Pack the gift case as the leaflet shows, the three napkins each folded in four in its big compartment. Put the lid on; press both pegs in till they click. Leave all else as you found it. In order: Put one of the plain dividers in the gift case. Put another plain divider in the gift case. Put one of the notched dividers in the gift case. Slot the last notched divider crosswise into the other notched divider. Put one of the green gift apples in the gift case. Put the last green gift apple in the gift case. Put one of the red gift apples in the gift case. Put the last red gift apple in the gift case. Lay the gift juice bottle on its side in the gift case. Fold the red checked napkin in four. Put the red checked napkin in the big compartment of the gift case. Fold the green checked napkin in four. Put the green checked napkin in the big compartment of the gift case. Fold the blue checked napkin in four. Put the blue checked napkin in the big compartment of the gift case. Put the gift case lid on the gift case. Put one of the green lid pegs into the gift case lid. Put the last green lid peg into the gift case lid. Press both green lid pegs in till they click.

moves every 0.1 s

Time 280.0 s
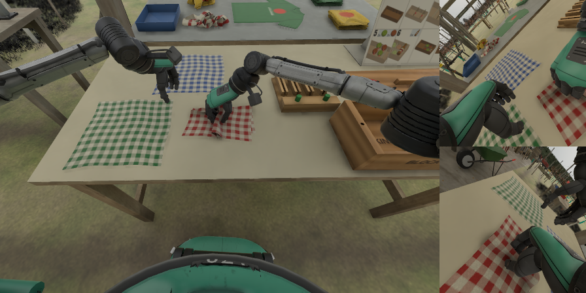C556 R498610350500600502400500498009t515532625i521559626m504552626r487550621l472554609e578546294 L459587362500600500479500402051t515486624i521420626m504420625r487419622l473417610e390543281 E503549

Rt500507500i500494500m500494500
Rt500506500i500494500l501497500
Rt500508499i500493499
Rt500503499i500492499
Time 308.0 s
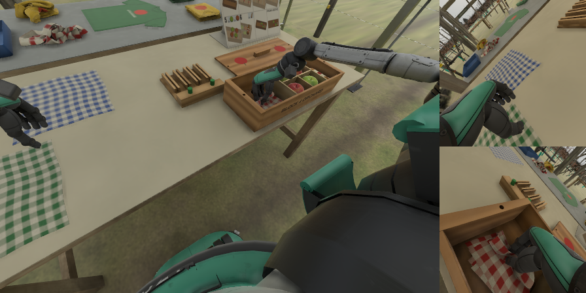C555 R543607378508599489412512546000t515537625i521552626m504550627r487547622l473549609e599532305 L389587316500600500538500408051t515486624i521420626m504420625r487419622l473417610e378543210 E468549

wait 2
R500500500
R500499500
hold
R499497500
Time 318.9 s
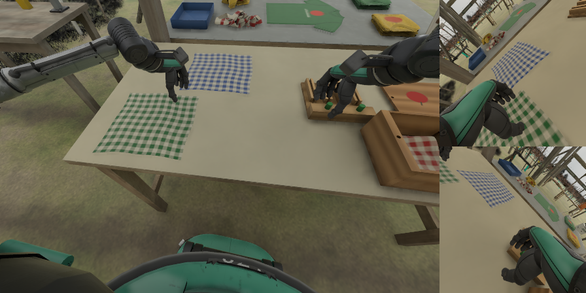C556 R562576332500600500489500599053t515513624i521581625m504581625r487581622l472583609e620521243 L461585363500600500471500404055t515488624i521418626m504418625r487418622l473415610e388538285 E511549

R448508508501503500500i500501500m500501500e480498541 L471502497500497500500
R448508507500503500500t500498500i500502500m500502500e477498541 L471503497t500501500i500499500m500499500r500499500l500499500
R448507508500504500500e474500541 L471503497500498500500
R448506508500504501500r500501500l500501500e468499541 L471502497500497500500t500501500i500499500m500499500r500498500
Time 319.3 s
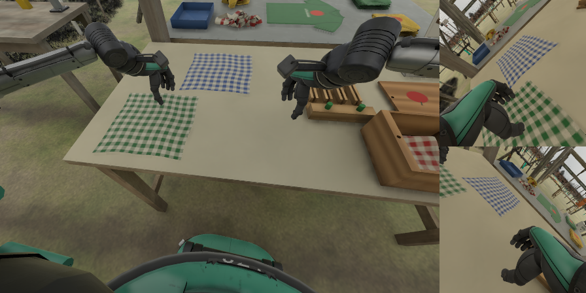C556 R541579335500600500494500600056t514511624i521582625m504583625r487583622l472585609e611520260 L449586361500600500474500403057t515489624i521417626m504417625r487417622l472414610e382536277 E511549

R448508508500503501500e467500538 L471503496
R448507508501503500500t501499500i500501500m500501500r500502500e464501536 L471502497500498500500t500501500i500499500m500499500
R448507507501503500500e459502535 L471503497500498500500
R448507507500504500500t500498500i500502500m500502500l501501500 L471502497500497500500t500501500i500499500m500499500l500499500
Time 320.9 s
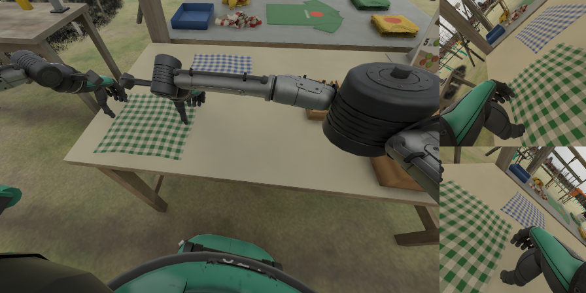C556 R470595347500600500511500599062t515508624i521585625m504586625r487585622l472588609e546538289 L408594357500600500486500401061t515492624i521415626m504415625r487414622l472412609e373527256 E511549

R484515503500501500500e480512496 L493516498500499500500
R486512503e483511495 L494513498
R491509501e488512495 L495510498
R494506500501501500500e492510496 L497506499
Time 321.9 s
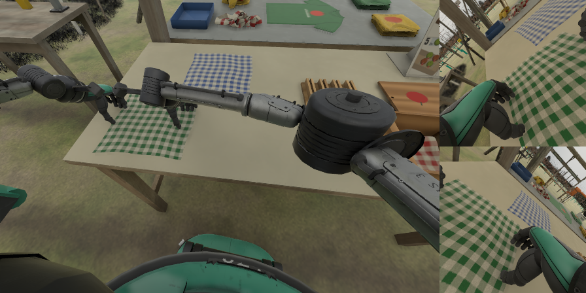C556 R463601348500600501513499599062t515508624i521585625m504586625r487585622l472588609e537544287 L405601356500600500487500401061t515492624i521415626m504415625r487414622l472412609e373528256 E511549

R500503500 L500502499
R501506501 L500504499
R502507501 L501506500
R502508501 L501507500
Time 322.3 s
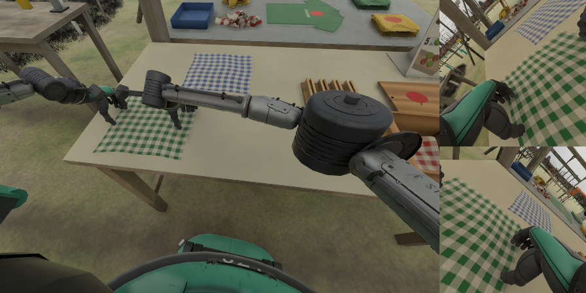C556 R464603349500600500513500599062t515508624i521585625m504586625r487585622l472588609e537545286 L405602356500600500487500401061t515492624i521415626m504415625r487414622l472412609e373528256 E511549

R502508501499500501500 L501507499500499500500
R501507501 L500505499
R501504500 L500503499
hold
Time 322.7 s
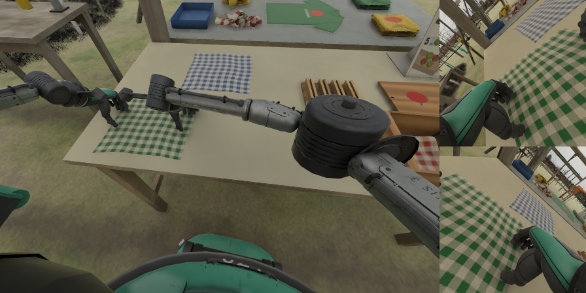C556 R464606349499600500513501599062t515508624i521585625m504586625r487585622l472588609e537547286 L405604356500600500487500401061t515492624i521415626m504415625r487414622l472412609e373528257 E511549

hold
R501500500 L501500500
hold
R500500500
hold
R500501500 L500501499
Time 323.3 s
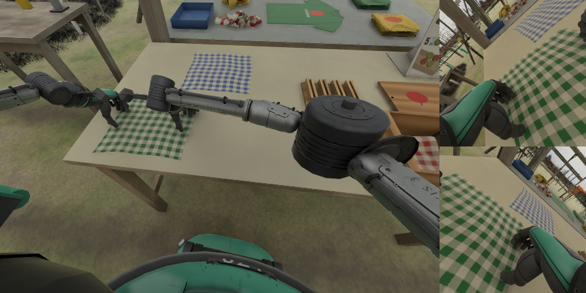C556 R464606349499600500513501599062t515508624i521585625m504586625r487585622l472588609e538547286 L405605356500600500487500401061t515492624i521415626m504415625r487414622l472412609e373528257 E511549

R500502500 L500502499
R500503500 L500502500
L500502500
R500502500 L500502500
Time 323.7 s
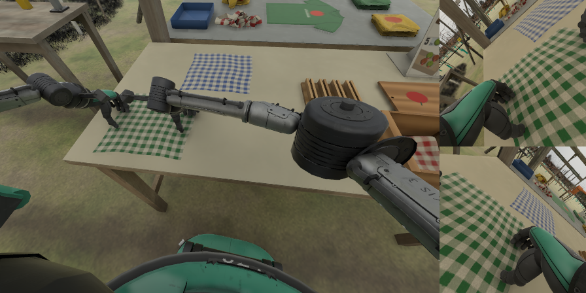C556 R464607349499600500513500599062t515508624i521585625m504586625r487585622l472588609e537547286 L405605356500600500487500401061t515492624i521415626m504415625r487414622l472412609e373529257 E511549

R500502500 Lm500499500
R500503500
hold
R500503499 L500502500
Rm500500501 Lm500499501
hold
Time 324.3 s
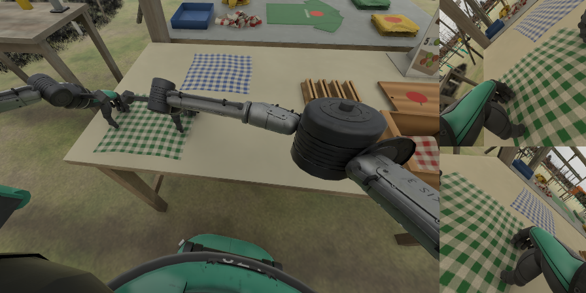C556 R464607349499600500513500599062t515509624i521585625m504586625r487585622l472588609e537548286 L405605356500600501488501401061t515492624i521415626m504415625r487414622l472412609e373529258 E511549

R500503500 Lm501498501
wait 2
Rt500506500i500495500m500495500r500495500l500495500 Lt500495500i500505500m500505500r500505500l500503500
R500502500
Ri500495500m500495500r500495500l500495500 Lt500495500i500504500r500505500l500503499
Rt500505500i500495500m500495500r500495500l500495500 Lt500496500i500505500m500505500r500505500l500503500
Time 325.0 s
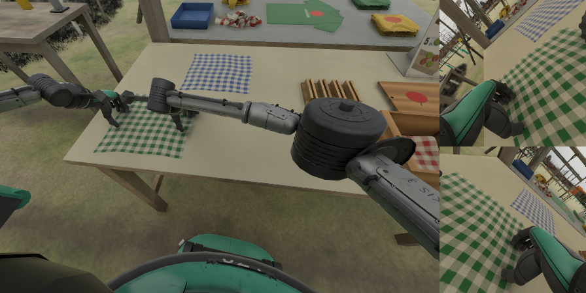C556 R464607349499600500513500599054t515512624i521581625m504582625r487581622l473582609e537548286 L405605356500600501487501401053t515487624i521419626m504419625r487419622l472415609e373529257 E511549

Rt500504500i500495500m500495500r500495500l500495500 Lt500496500i500505500m500505500r500505500l500504500
Rt500504500i500495500m500495500r500495500l500495500 Lt500496500i500505500m500505500r500505500l500505500
Rt500505500i500495500m500495500r500495500l500495500 Lt500496500i500506500m500505500r500506500
Ri500495500m500496500r500495500l500495500 Lt500496500m500505500r500506500l500504500
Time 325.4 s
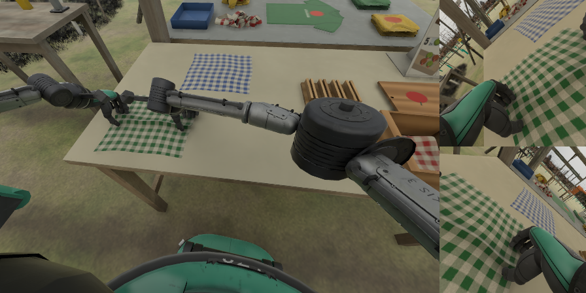C556 R464607349499600500513500599045t515515624i521574625m504576625r487574622l472576609e537548286 L405605356500600501487501401043t515483624i521424626m504425625r487426622l472421609e373529257 E511549

Rt500505500i500495500m500496500r500495500l500495500 Lt500496500i500506500m500504500r500506500l500505500
Rt500505500i500495500m500496500r500495500l500495500 Lt500496500i500506500m500504500r500506500l500505500
R501501501t500505500i500495500m500496500r500495500l500495500 Lt500496500i500506500m500504500r500506500l500505500
Rt500505500i500495500m500496500r500495500l500495500 Lt500496500i500506500m500504500r500506500l500505500
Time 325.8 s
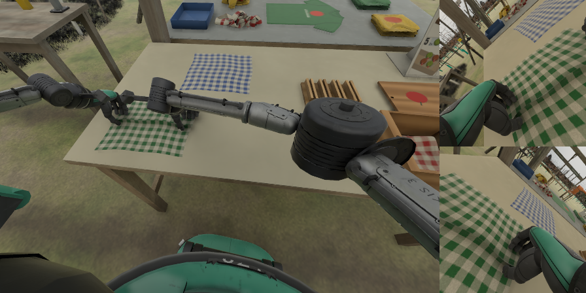C556 R464607349499600499513501599036t515519624i521568625m504571625r487568622l472569609e537548286 L405605356500600501487501401033t515478624i521430626m504430625r487434622l472427609e373529257 E511549

R500502501t500505500i500495500m500496500r500495500l500495500 Lt500495500i500506500m500504500r500506500l500505500
R500502500t500505500i500495500m500496500r500495500l500495500 Lt500495500i500506500m500504500r500506500l500505500
Rt500505500i500495500m500496500r500495500l500495500 L499502499t500495500i500507500m500504500r500506500l500505500
Rt501506500i500495500m500496500r500495500l500495500 Lt500495500i500507500m500504500r500506500l500505500
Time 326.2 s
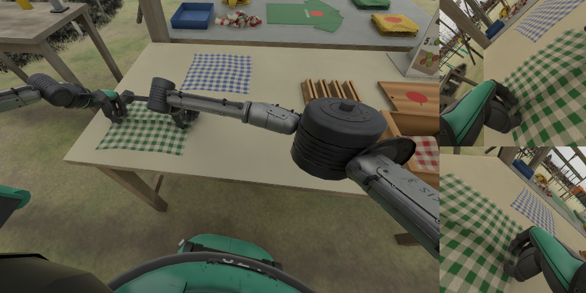C556 R464607349499600499513501599026t514523625i521562626m504566625r487561622l472563609e537548286 L405605356500600501487501401021t515472625i521437626m504435625r487442622l472433609e373529258 E511549

Rt501506500i500495500m500496501r500495500l500495500 Lt500495500i500507499m500504500r500506500l500506500
Rt501507500i500494500m500496501r500495500l500495500 Lt500495500i500507499m500504500r500506499l501506500
Rt500507500i500493500m500495500r500494500l500495500 Lt500495500i500506500m500505500r500506499l501506500
R500501500t500507500i500493500m500494500r500494500l501494500 L500501500t500494500i500505500m500505500r500506500l500506500
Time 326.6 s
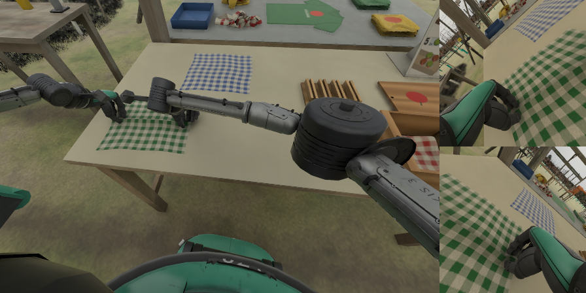C556 R464607349499600500513500599014t515530625i521556626m504560626r487555622l472556609e537548286 L405605356500600500487500401010t515467625i521445626m504440625r487449621l473441609e373529257 E511549

Rt500507500i500493499m500495500r501494500l501494500 Lt500494500i500506500m500505500l500505500
R500502501t500507500i499492498m500495500r501494500l500494500 Lt499493500i500507499m500505500l500506500
Rt500507499m500494499 L500502500t499497499m500505500l500506500
Rt500508499m500495500 Li499506498m500506500
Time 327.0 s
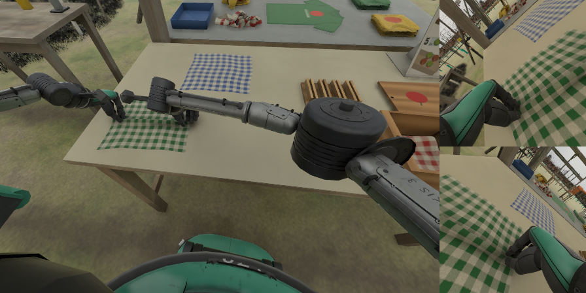C556 R464607349499600500513500599002t515535625i521550625m504554625r488547622l472549610e537548286 L405605356500600500487500401003t515465626i522449626m504446626r487453622l472448610e373529257 E511549

Rt500503499i500497499m500495500 Li499503499m500506499
Rm500494500 L499502500m500506500
R501502500t500508498m500498499 Lt501489497i499505498m500501499
Rt501516496i499494498m500498498 Lt501482495i499508497m500502498
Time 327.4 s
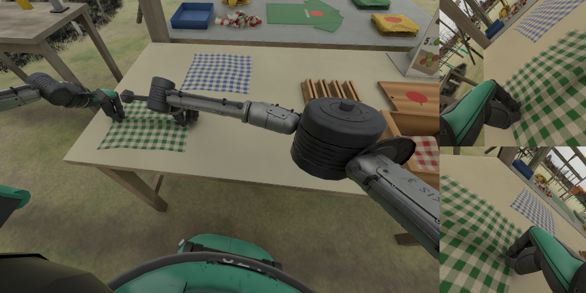C556 R464607349499600500513500599000t515534625i521550625m504550626r488547622l472549609e537547286 L405605356500600500487500401001t515467625i521452625m504451626r487453622l472451609e373529257 E511549

Rt501522493i499490496m500497497 Lt502477492i499511495m500503497
Rt502523492 Li499510496
Ri498488495m501494497
L500502500
hold
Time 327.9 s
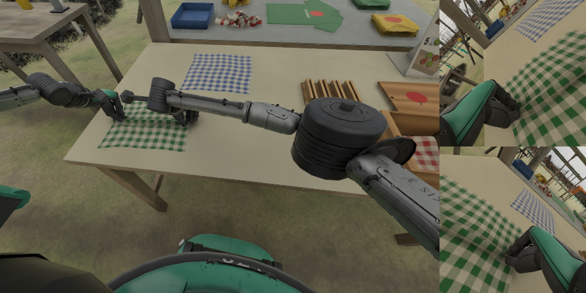C556 R464607349499600500513500599000t515537625i521551626m504552626r488547622l472549609e537548286 L405605356500600500487500401000t515464625i521451625m504450625r487453622l472451609e373529257 E511549

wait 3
R501501501 L499501500
R501499501 L499500500
R501496501500500499500 L499497500
R500493501 L500494500
R500489500 L500490500500501500500
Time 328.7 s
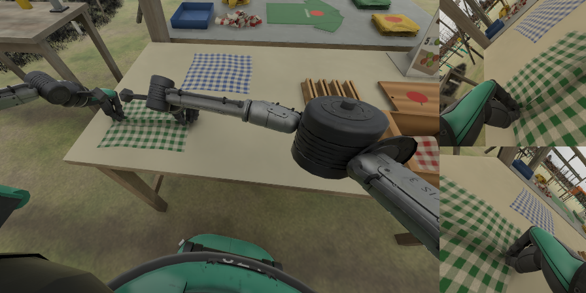C556 R464606349500600500513500599000t515537625i521551626m504552626r488547622l472549609e537547286 L405604356500600500487500401000t515464625i521451625m504451625r487453622l472451609e373528257 E511549

R500485499501500499500 L500486500
R500482499 L499482500
R500479500 L500480501
R500477500 L500478501
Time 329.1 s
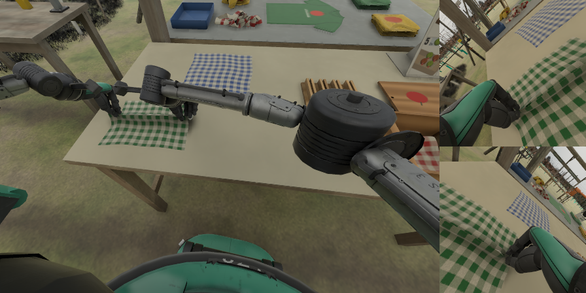C556 R464599349501600501513499599000t515537625i521551626m504552626r488547622l472549609e538544287 L405597356500600500487500401000t515464625i521451625m504451625r487453622l472451609e372527255 E511549

R501476500 L500476500
R500475500 L500475500
R500476499e501486503 L500475500
R500475499 L500475500
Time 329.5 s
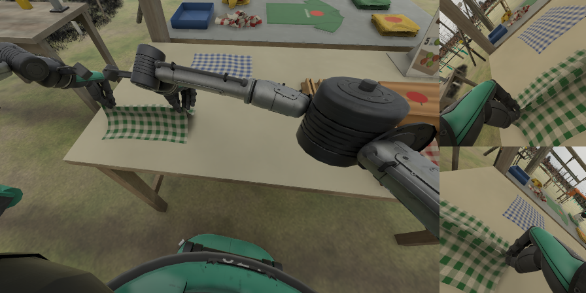C556 R464589349501600501513499599000t515537625i521551626m504552626r488547622l472549609e538540288 L405588356500600500487500401000t515464625i521451625m504451625r487453622l472451609e372525254 E511549

R501475500 L500475500
R501475500e501484502 L500475500
R502477499499500500500e503480502 L502476500
R506479497e507481503 L506479498499500500500
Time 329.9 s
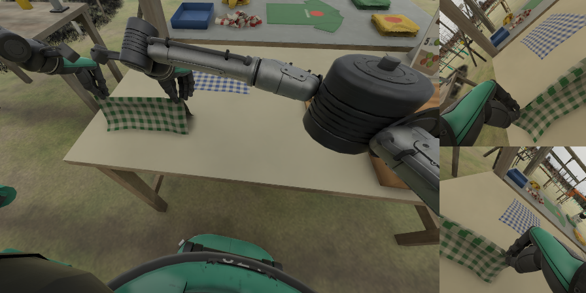C556 R464580349501600500513500599000t515537625i521551626m504552626r488547622l472549609e539533289 L405578356500600500487500401000t515464625i521451625m504451625r487453622l472451609e372524252 E511549

R512482496498500500500e513484503 L512482496498500500500
R519486494497500500500e521485503 L518486493496500501500
R524489492496500501500e526488503 L524489492496500501500
R528493490495500501500e530494502 L528492490495500501500
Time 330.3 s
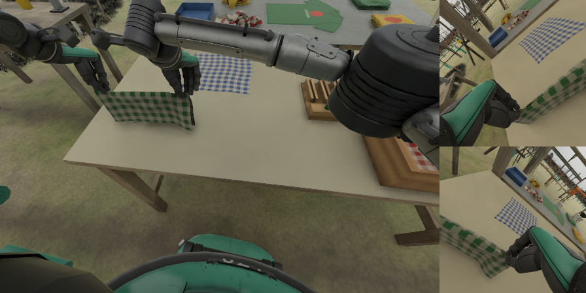C556 R471574346500600497513503599000t515537625i521551626m504552626r488547622l472549609e547528290 L412572353500600496487496401000t515464625i521451625m504451625r487453622l472451609e372525254 E511549

R529493490495500501500e532496500 L529493489495500501500
R530493490495500500500e530493499 L529493489495500501500
R530493490495500500500e529489498 L529494489495500500500
R530493490494500500500e528490497 L530494489495500500500
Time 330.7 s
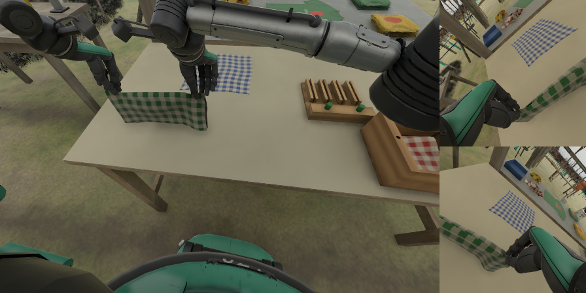C556 R483571342499600491513509599000t515537625i521551626m504552626r488547622l472549609e559525290 L423570349499599489487489401000t515464625i521451625m504451625r487453622l472451609e373527259 E511549

R530494490494500501500e530494495 L530493489495500501500
R530493490495499501500 L529493490495500501500
R530493490495499500500 L529493490495500501500
R530494489495500500500 L529494489495500500500
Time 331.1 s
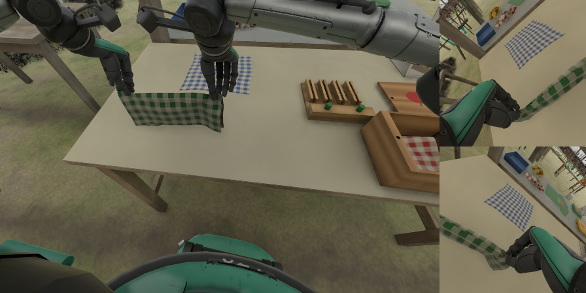C556 R494569338498599484512516598000t515537625i521551626m504552626r488547622l472549609e571523288 L435567344498598483487482402000t515464625i521451625m504451625r487453622l472451609e376529267 E511549

R529494489494500500500 L529493489495500501500
R529493490495500501500 L529494489495500501500
R529493490495500500500 L529494489495500501500
R528495490495500500500 L528495489495500500500
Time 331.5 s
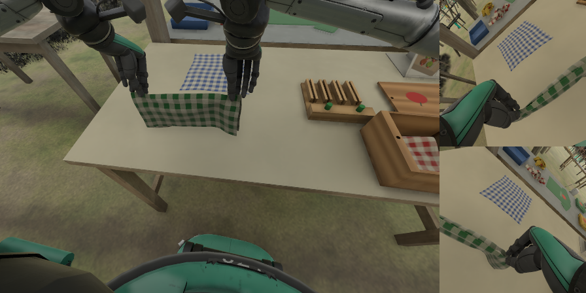C556 R506566333497597477512523597000t515537625i521551626m504552626r488547622l472549609e581524284 L447565340497597476488476404000t515464625i521451625m504451625r487453622l472451609e380532275 E511549

R526496489495500500500 L525496489496500500500
R523499489495500501500e520499490 L522498488496500501500e510500515
R520501489495500501500 L519500488496500501500
R517502489496500500500 L517502488496500501500
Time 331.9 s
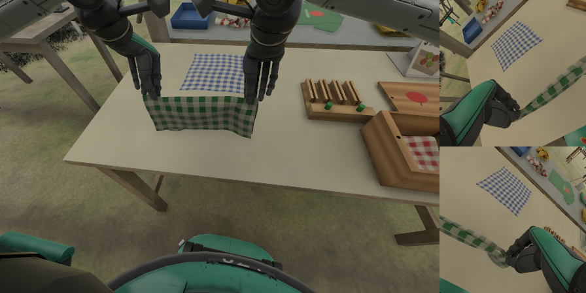C556 R515565329496596471512529595000t515537625i521551626m504552626r488547622l472549609e589524280 L456564335496596471488470405000t515464625i521451625m504451625r487453622l472451609e385532282 E511549

R516502488496500500500 L515503488496500500500
R515503488496500500500 L514503488496500500500
R515503488496500500500 L514503488496500500500
R515503488496500500500 L515504488496500501500
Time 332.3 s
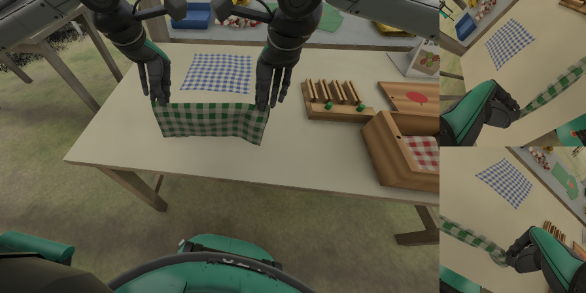C556 R521566324496594466512534593000t515537625i521551626m504552626r488547622l472549609e595525277 L462565330496594466488465407000t515464625i521451625m504451625r487453622l472451609e388533285 E511549

R516503489496500501500 L515503488496500501500
R514503490496500501500 L514503489496500501500
R512503491497500500500 L511502490497500500500
R508502493497500500500 L508502493497500500500
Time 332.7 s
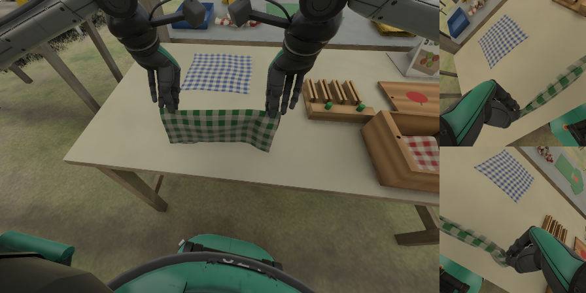C556 R527567319495592461512539591000t515537625i521551626m504552626r488547622l472549609e599527273 L468566326495592461489461409000t515464625i521451625m504451625r487453622l472451609e391534289 E511549

R505501495 L504501496
L502500498
hold
hold
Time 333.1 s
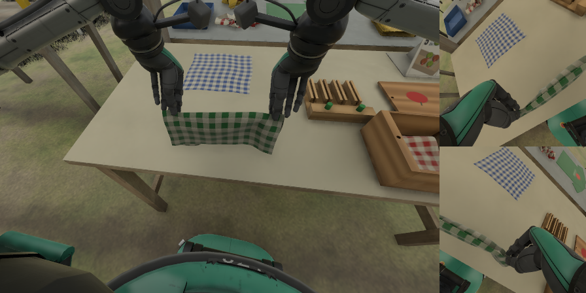C556 R528568318495591460512540591000t515537625i521551626m504552626r488547622l472549609e600527272 L469566324495591459489459409000t515464625i521451625m504451625r487453622l472451609e392535290 E511549

hold
hold
hold
hold
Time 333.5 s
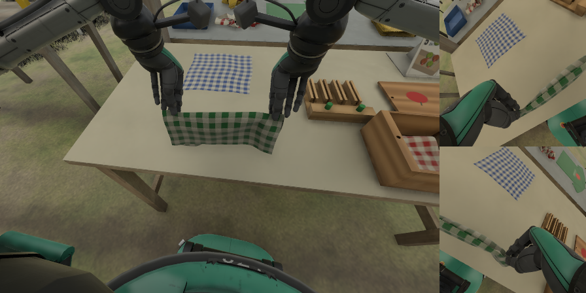C556 R528568318495591460512540591000t515537625i521551626m504552626r488547622l472549609e600527272 L469566324495591459489459409000t515464625i521451625m504451625r487453622l472451609e392535290 E511549

hold
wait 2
R501501500 L500501501
R501502502 L500503502
R501505504499500500500 L501505504
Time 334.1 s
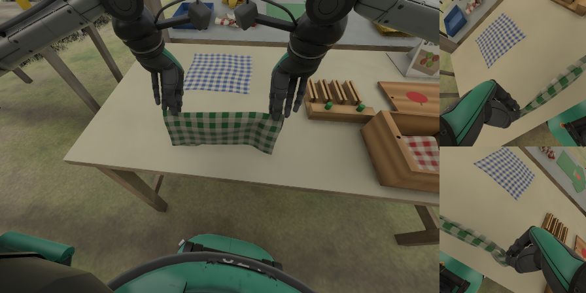C556 R528568319495591460512540591000t515537625i521551626m504552626r488547622l472549609e600527272 L469567325495591459489459409000t515464625i521451625m504451625r487453622l472451609e392535290 E511549

R501507505 L501507506
R502509506499499500500 L501508508499500500500
R502510508 L502509509
R502510510499500500500 L502509510
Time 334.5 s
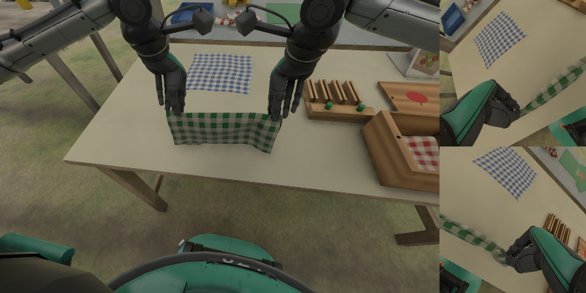C556 R529572321495591459511542590000t515537625i521551626m504552626r488547622l472549609e600529273 L470571328495591458489458410000t515464625i521451625m504451625r487453622l472451609e393536291 E511549

R502510510 L502510510
R502509511 L501509511
R501508511 L501509511
R501508511e496499503 L501508511
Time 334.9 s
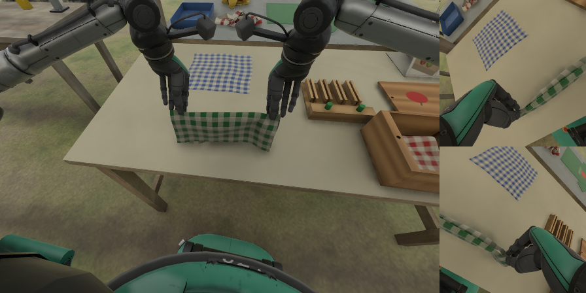C556 R529576326495591458511542590000t515537625i521551626m504552626r488547622l472549609e598530274 L470574333495591458489458410000t515464625i521451625m504451625r487453622l472451609e395538292 E511549

R502508511 L502509511
R502508512 L501508512
R502509512 L501509512
R501509511 L501509511
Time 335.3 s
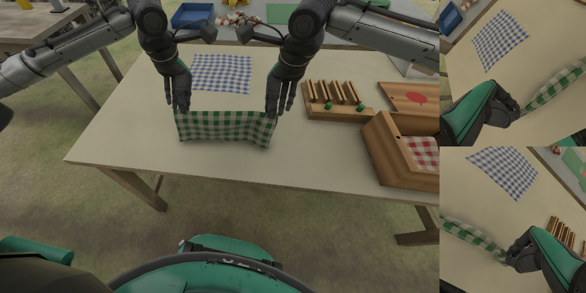C556 R530580331495591458511542590000t515537625i521551626m504552626r488547622l472549609e596531275 L471578338495591458489458410000t515464625i521451625m504451625r487453622l472451609e397539294 E511549

R502509511 L502509511
R502509511 L501509511
R502510511 L501509511
R501509511 L501510510
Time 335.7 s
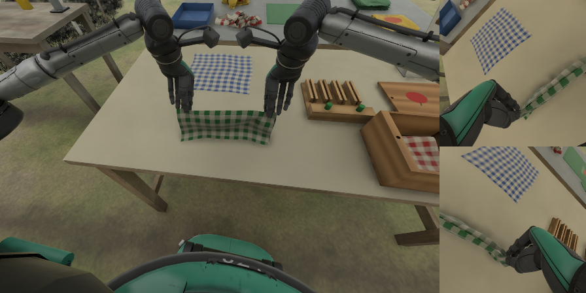C556 R531584335495591458511542590000t515537625i521551626m504552626r488547622l472549609e594532277 L472582342495591458489458410000t515464625i521451625m504451625r487453622l472451609e399541295 E511549

R502509511 L502509510
R501509510 L501509511
R501510510 L501509511
R501509511 L501510511
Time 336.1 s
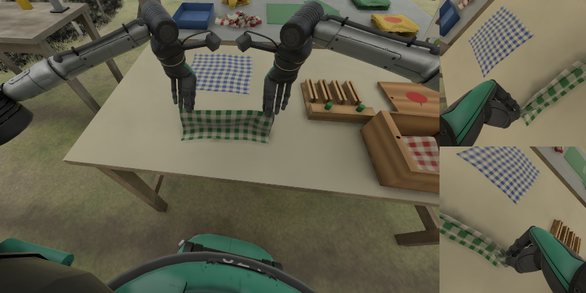C556 R531587340495591458511542590000t515537625i521551626m504552626r488547622l472549609e592534278 L472586346495591458489458410000t515464625i521451625m504451625r487453622l472451609e401542296 E511549

R502509511 L501510510
R502510510 L501510510
R502510510 L502510510e505500504
R502510510 L502510510
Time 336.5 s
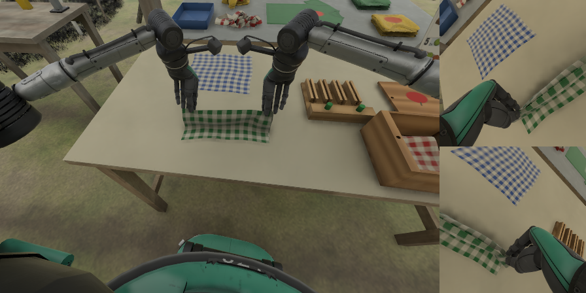C556 R532591344495591458511542590000t515537625i521551626m504552626r488547622l472549609e590536279 L473590351495591458489458410000t515464625i521451625m504451625r487453622l472451609e404543298 E511549

R501510510 L501509510
R501510510 L501509510
R501510510 L501510510
R502510509 L501510510
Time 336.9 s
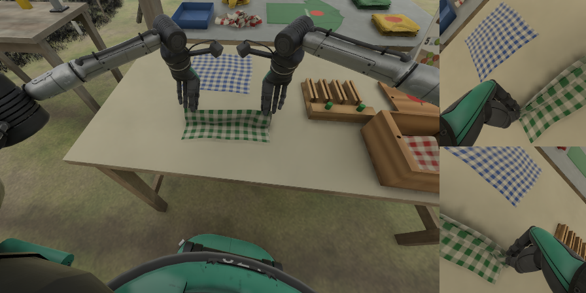C556 R532595348495591458511542590000t515537625i521551626m504552626r488547622l472549609e587537280 L473594355495591458489458410000t515464625i521451625m504451625r487453622l472451609e406544299 E511549

R501510509 L501510510
R501509509 L501509509
R501509509 L501509508
R501509508 L501509508
